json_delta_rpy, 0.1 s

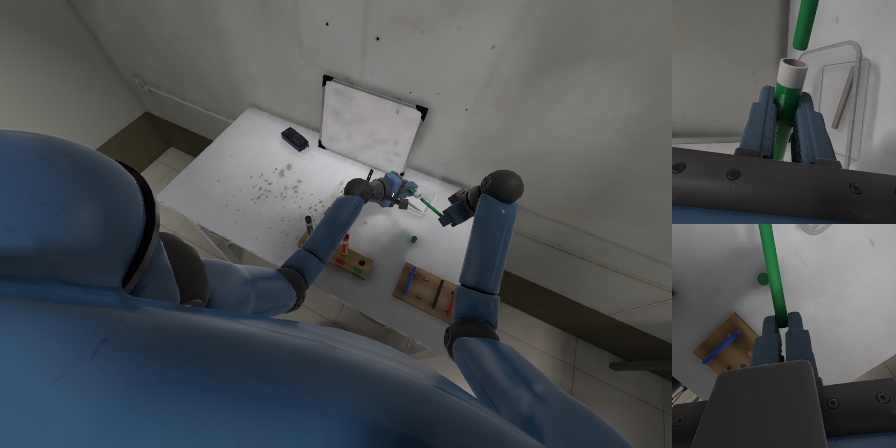R 573 -107 932, 15 21 -97, 82 -57 0, 9. L 660 17 904, 68 -57 -47, -48 14 -87, 19. Base. Camera 91 26 1603, 45 19 -87, 40 -92 0

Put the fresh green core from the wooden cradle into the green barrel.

{"right": {"position": {"x": 1.5, "y": 1.7, "z": -0.1}, "rotation": {"roll": 0.4, "pitch": 0.2, "yaw": 0.0}, "grip": 0.08}, "left": {"grip": 0.00}}
